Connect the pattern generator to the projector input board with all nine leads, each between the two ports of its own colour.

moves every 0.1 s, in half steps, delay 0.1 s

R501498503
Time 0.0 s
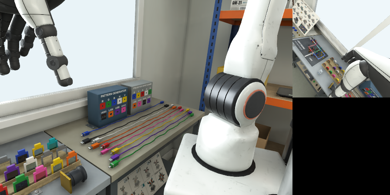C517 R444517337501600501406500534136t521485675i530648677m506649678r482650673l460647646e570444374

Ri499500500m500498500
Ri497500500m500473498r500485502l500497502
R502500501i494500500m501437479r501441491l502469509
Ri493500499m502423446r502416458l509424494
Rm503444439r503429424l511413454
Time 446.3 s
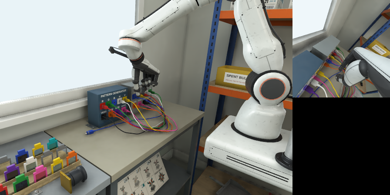C517 R496566481499600508556494583005t522548677i522585678m509562606r486557594l469556584e569452423

R477502455499466490500
R473502457499466490500
R470500459498466489500
R469502461498466489500
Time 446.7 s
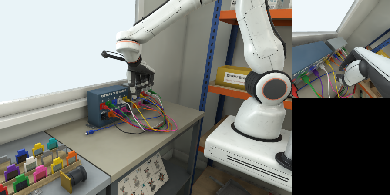C517 R491567471505600508532490594005t522548677i522585678m509562606r486557594l469555584e569451419

R466502461499464490500
R466502463499466490500
R466502463499466490500
R465502462497466491500
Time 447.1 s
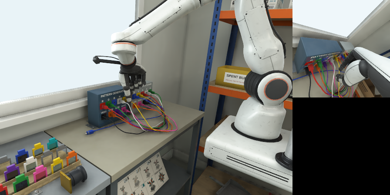C517 R483567463513599510504489599005t522548677i522585678m509562606r486557594l469555584e567452416

R465502462497466491500
R467502462499464490500
R469502464499466490500
R465502462497466491500
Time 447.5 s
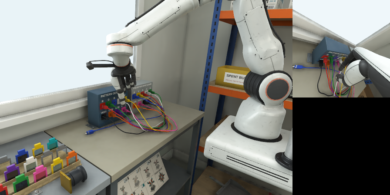C517 R474568453519597514474491596005t522548677i522585678m509562606r486557594l469555584e565453413

R465502462497466491500
R467504462497466491500
R466510463497466491500
R463520466499464490500
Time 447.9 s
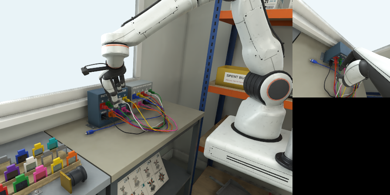C517 R467570446522596518452495587005t522548677i522585678m509562606r486557594l469555584e563454411

R457540472500466492500
R455560479499470493500
R462568489497476494500
R469564496497484497500
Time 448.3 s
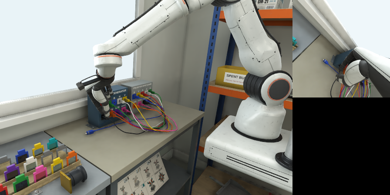C517 R458580440525594523432500573005t522548677i522585678m509562606r486557594l469555584e556459409

R480550502497490500500
R489532502499494501500
R497514503
hold
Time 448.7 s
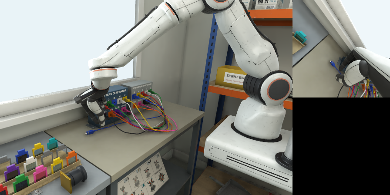C517 R453590440526594524426503568005t522548677i522585678m509562606r486557594l469555584e548465410

hold
hold
hold
R490502504t500497500i500503500
R476508509
